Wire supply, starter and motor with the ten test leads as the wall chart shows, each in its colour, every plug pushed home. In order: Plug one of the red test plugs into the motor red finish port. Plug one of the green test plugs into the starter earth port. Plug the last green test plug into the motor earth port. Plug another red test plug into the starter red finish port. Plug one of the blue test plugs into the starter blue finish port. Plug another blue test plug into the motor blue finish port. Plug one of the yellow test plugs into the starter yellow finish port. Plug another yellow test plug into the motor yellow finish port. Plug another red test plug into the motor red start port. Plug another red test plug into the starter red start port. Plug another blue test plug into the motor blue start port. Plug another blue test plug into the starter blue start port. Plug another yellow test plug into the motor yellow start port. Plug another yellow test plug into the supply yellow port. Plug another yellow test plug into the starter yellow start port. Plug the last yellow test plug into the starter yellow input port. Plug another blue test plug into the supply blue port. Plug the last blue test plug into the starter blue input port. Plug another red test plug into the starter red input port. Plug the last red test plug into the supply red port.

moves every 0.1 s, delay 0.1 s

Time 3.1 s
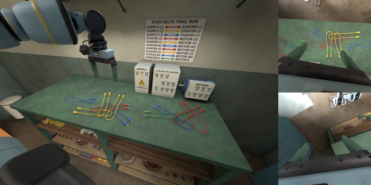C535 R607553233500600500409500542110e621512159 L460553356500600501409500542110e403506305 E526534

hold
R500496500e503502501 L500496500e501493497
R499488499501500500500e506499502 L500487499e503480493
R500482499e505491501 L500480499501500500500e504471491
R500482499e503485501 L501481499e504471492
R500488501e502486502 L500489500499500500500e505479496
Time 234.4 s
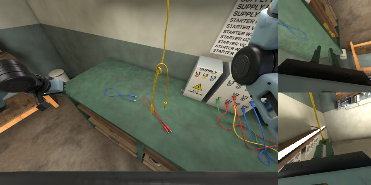C546 R511461333426509567433500426010e576530300 L406590332490587549402500479025e361553248 E500546

hold
hold
hold
hold
hold
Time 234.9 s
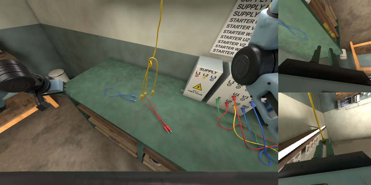C546 R511461333426509567433500426010e576530300 L406590332490587549402500479025e361553248 E500546

hold
hold
hold
hold
hold
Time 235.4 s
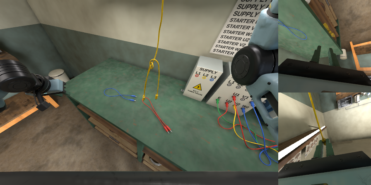C546 R511461333426509567433500426010e576530300 L406590332490587549402500479025e361553248 E500546

hold
hold
hold
hold
hold
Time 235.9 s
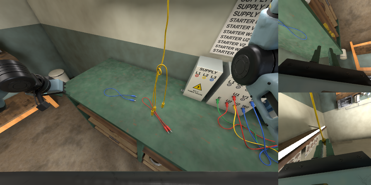C546 R511461333426509567433500426010e576530300 L406590332490587549402500479025e361553248 E500546

hold
hold
hold
hold
hold
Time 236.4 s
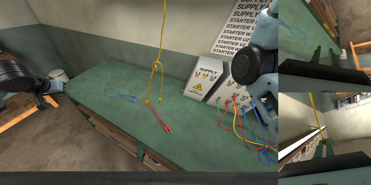C546 R511461333426509567433500426010e576530300 L406590332490587549402500479025e361553248 E500546

hold
hold
hold
hold
B500500497
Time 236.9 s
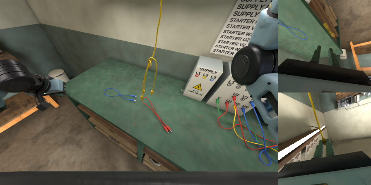C546 R511461333426509567433500426010e576530300 L406590332490587549402500479025e361553248 E500546

B500500487
B500500473
B499501459
B499501447
B499501438
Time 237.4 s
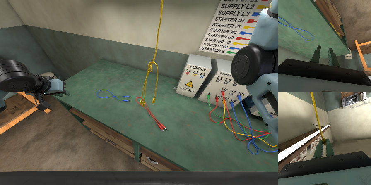C546 R511461333426509567433500426010e574530302 L406590332490587549402500479025e360553245 E500546

B499501432
B499501428
B499501429
B499501431
B499500439
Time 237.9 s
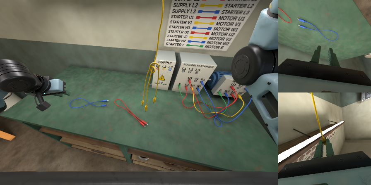C546 R511461333426509567433500426010e574530302 L406590332490587549402500479025e360553244 E500546

B499500449
B499501460
B499501474
B500500489
hold
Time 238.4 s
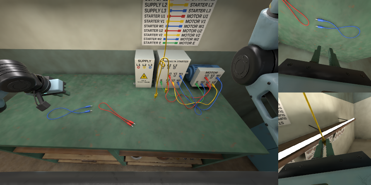C546 R511461333426509567433500426010e576530301 L406590332490587549402500479025e360553248 E500546

hold
hold
hold
hold
R502500499500501500500
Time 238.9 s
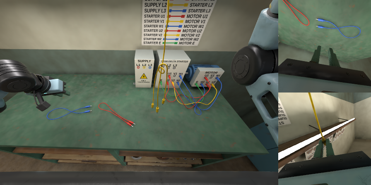C546 R511461333426509567433500426010e576530300 L406590332490587549402500479025e361553248 E500546

R504501498500502500500
R508502496500503500500
R511503494500504500500
R514503493500506500500
R515503492500507500500
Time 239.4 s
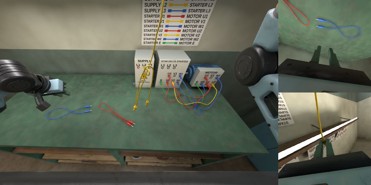C546 R515462331430509571429500430010e578530300 L406590332490587549402500479025e361553248 E500546

R516503491500507500500
R516504491500506499500
R517504491500507499500
R518504490500507500500
R519507490500508500500
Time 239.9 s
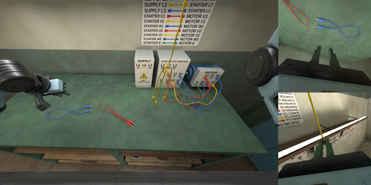C546 R524464326440509579420500440010e584530299 L406590332490587549402500479025e361553248 E500546

R520512489499509500500
R518521490498508499500e524507494
R514530492498506498500e530510491
R509539496497503498500e532518490
R504546500496501498500e526524491
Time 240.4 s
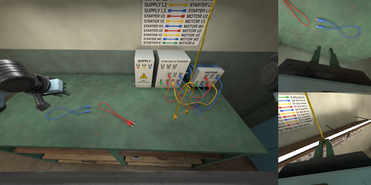C546 R533475321451511587413500451010e595533296 L406590332490587549402500479025e361553248 E500546

R505549504495501497500
R511548508494501497500
R522543514493503497500
R533536520493504496500
R539530523493505496500
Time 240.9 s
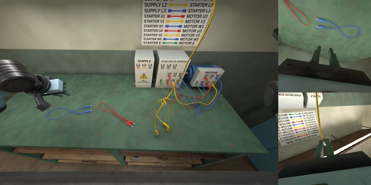C546 R541500326455522587411500454010e608550291 L406590332490587549402500479025e361553248 E500546

R542526525492506496500
R543525526492506496500
R543525526492506497500
R544525526492506497500
R544525526492506497500
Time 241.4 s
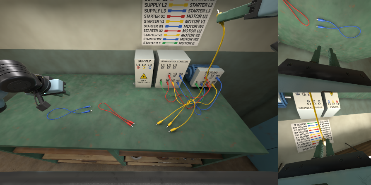C546 R564515340466538586407500464010e620560281 L406590332490587549402500479025e361553248 E500546

R544528526492507497500
R544531524491507497500
R543535521490507497500
R541538517490507497500
R539544513489507497500
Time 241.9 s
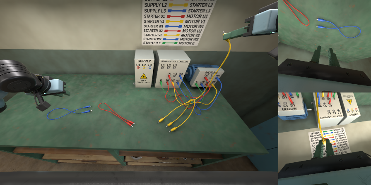C546 R590534354480555581403500476010e628565271 L406590332490587549402500479025e361553248 E500546

R537547509489506497500
R535550506489506498500
R534552504488507498500
R533552503488507498500
R533552503488507499500
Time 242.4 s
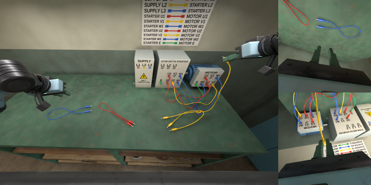C546 R607559358491571570401500487010e631570264 L406590332490587549402500479025e361553248 E500546

R532551502489506499500e500512494
R530550503489506499500e497512497
R527547506490506499500
R524543510491505499500
R518540517493504500500
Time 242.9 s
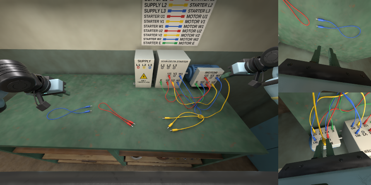C546 R623586360499584555400500498010e631575261 L406590332490587549402500479025e361553248 E500546

R512533523496503500500
R506526526
R502519525
R501512519
R500506512
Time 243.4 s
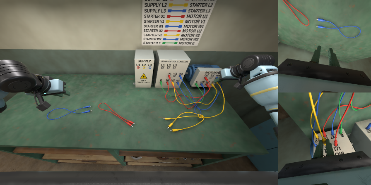C546 R628602373501587549400500501010e622577271 L406590332490587549402500479025e361553248 E500546

R499502506
hold
hold
hold
hold
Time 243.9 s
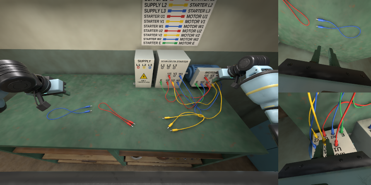C546 R628603375501587550400501501010e621577273 L406590332490587549402500479025e361553248 E500546

hold
hold
R501501503
R502502506
R501502508
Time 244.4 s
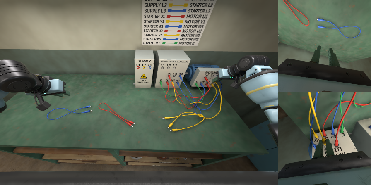C546 R628603375501587550400501501010e621576273 L406590332490587549402500479025e361553248 E500546

R501500507
R500500506
R500500507
R500500510
R500500511500500501500
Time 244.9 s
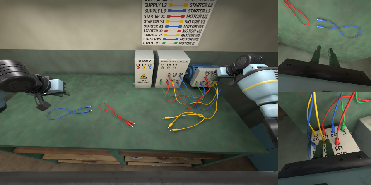C546 R628603380501587550400501501010e617574278 L406590332490587549402500479025e361553248 E500546

R501500512
R501500511
R501500510
R500500506
R501500502
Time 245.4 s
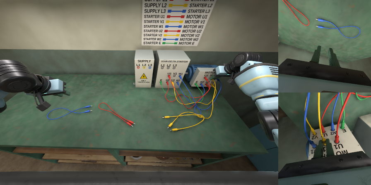C546 R628603383500588548400500500010e615572282 L406590332490587549402500479025e361553249 E500546

R501500499
R500500498
hold
hold
R500500502500500500500
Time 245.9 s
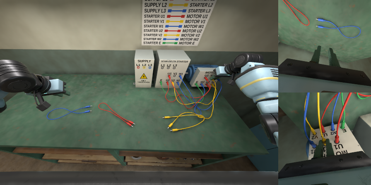C546 R628603382500587550400500501010e616573279 L406590332490587549402500479025e361553248 E500546

R500500506
hold
R501500505501500500514
R501500503
R501499499501501500514
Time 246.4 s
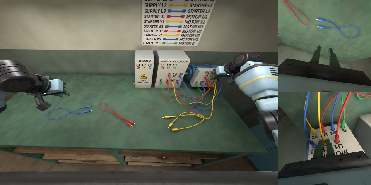C546 R628603383500587550400500501020e615572281 L406590332490587549402500479025e361553248 E500546

R499495491
R500488485500500499500
R500480477
R498475469500499500500
R492476463500495500500
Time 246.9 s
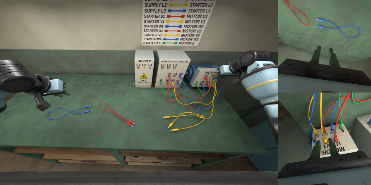C546 R628597375501587550400501501026e620574276 L406590332490587549402500479025e361553248 E500546

R484482460500489500500
R473494462499482500500
R465506466499477500500
R461513469499475501500e512507475
R461516469499474501500
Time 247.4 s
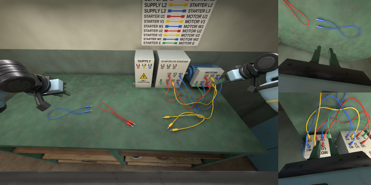C546 R616593355488587549404501473026e630578260 L406590332490587549402500479025e361553248 E500546

R460516469500473501500
R459516469500473500500
R460516469499473500500
R460516469499473501500
R460516468499473501500
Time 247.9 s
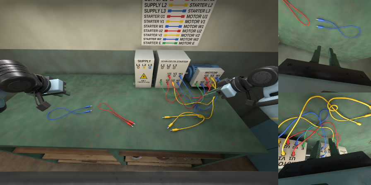C546 R594602338466587536427501431026e634581250 L406590332490587549402500479025e361553248 E500546

R459516468500473501500
R460516468500473501500
R461517468499473500500
R462516468499474500500
R462515470499475500500
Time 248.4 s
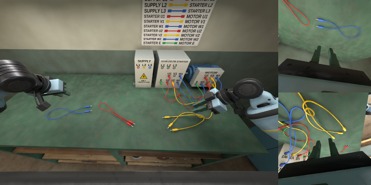C546 R573610321453587516469500405026e633586247 L406590332490587549402500479025e361553248 E500546

R463516470499475501500
R465516471500476501500
R471520475500480500500
R478522481500484500500
R487520489499491500500
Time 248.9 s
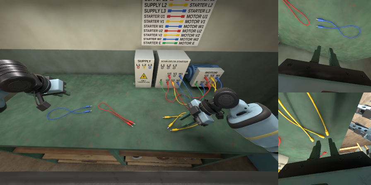C546 R555620306451587495511500401026e628593249 L406590332490587549402500479025e361553248 E500546

R496514496500497500500
R499507499
R500502500500500500500
hold
hold
